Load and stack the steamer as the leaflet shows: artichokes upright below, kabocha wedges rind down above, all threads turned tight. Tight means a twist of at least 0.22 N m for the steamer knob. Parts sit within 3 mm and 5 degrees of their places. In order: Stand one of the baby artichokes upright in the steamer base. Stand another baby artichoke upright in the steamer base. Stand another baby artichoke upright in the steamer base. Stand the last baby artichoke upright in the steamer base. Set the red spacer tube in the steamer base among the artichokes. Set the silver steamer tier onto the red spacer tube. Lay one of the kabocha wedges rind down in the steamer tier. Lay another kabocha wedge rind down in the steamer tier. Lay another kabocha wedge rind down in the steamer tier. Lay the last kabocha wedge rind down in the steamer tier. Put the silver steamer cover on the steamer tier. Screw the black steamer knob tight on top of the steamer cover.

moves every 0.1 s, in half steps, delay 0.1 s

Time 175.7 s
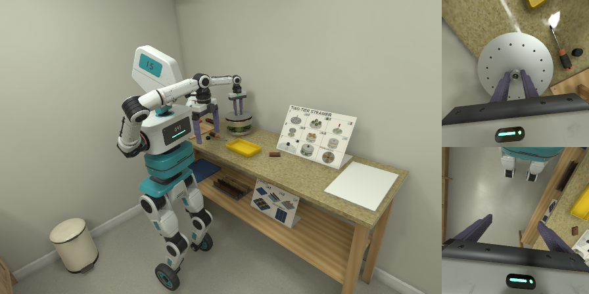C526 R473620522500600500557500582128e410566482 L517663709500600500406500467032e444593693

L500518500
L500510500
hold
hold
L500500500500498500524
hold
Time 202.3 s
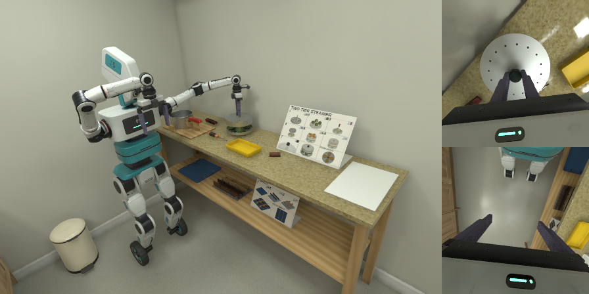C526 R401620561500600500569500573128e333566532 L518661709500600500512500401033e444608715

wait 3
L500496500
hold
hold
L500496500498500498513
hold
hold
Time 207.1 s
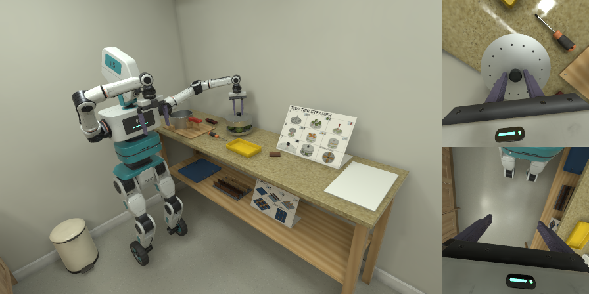C526 R401620561500600500569500573128e333566532 L518661709500600500400500503046e443604716

L500500500500500500460
L500500500500500500460
L500500500500500500460
L500500500500500500460
hold
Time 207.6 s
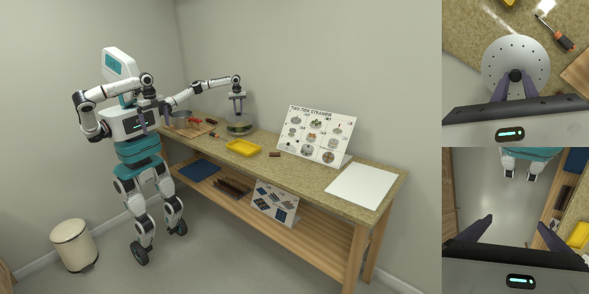C526 R401620561500600500569500573128e333566532 L518661709500600500400500503033e443604716

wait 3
L500500500500548500500
L500500500500596500500e500498498
L500500500500612500500
L500500500502612500500
L500500500502612500500
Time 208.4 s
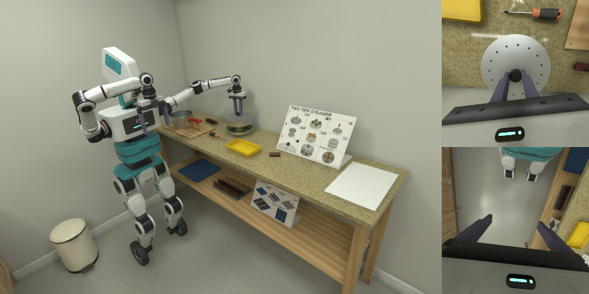C526 R401620561500600500569500573128e333566532 L517661709500600500432500573033e443605715

L502500500500612500500
L502502500500612500500
L502502500500612498500
L502502500500612498500
L502502500500612498500
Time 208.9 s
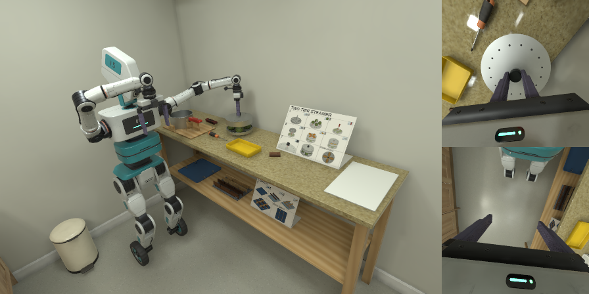C526 R401620561500600500569500573128e333566532 L517661709500600500532500595033e444607715

L502502500502612498500e500498502
L502502500502612498500
L502502500502614500500
L502502498502614500500
L502502498500612498500
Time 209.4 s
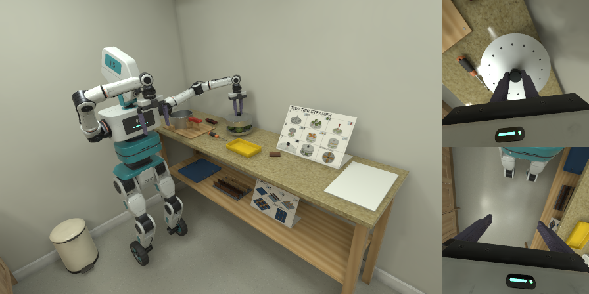C526 R401620561500600500569500573128e333566532 L517661709499600500599500516033e444607715

L502502498500612498500
L502502498500612498500
L502502498500612500500
L500502498500612500500
L500502500500606500500
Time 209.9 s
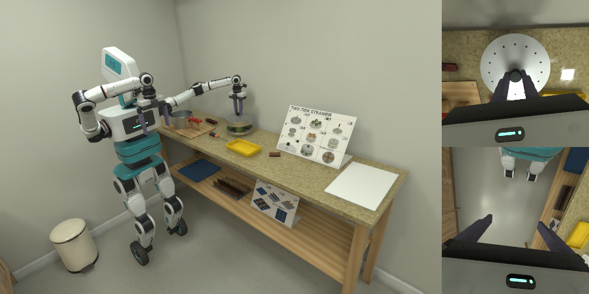C526 R401620561500600500569500573128e333566532 L518661709500600500562500421033e444608716

L500502500500566500500
L502502500500524498500
L502502500500506500500
hold
hold
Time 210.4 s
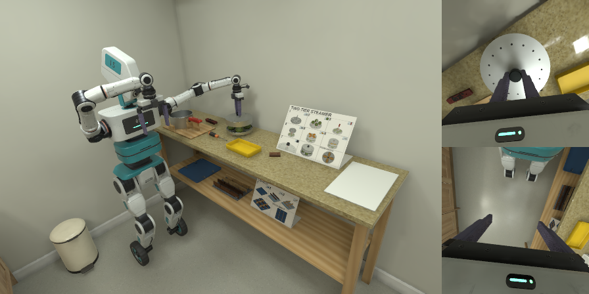C526 R401620561500600500569500573128e333566532 L518661709500600500537500407033e444608716

L502500500500502500517
hold
hold
hold
hold
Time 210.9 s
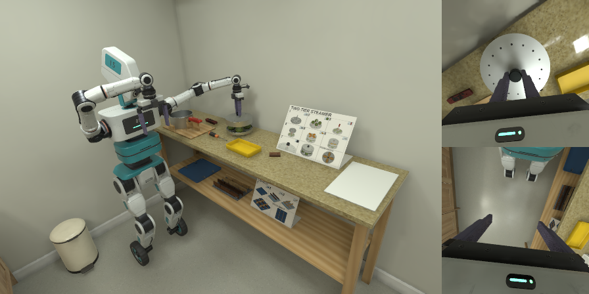C526 R401620561500600500569500573128e333566532 L518662709500600500536500407050e444608715

L500500500
hold
hold
L498476498
L496450490
L485442460
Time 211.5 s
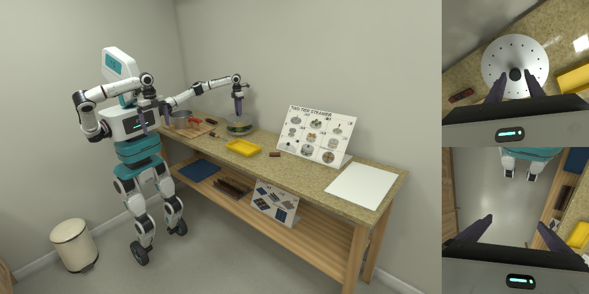C526 R401620561500600500569500573128e333566532 L517656708500600500536500407050e444605714

L472448429
L464454405e486476502
L457464389498498500500
L453474383
L455484387
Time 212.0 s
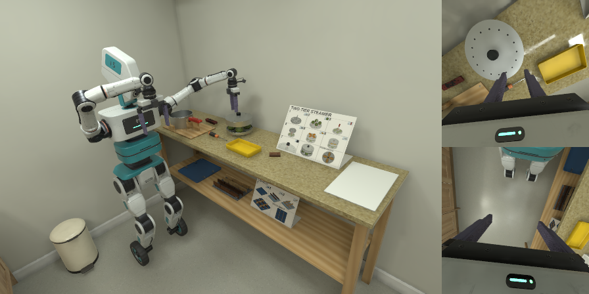C526 R401620561500600500569500573128e333566532 L507645682501600501536500407050e442598714

L466492409
L475500437
L487502466
hold
hold
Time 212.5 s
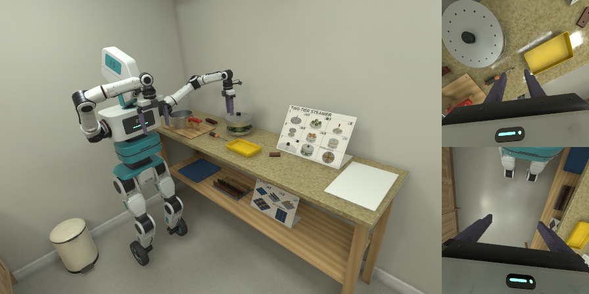C526 R401620561500600500569500573128e333566532 L502644667500600500537500407050e443594711

hold
hold
hold
hold
hold
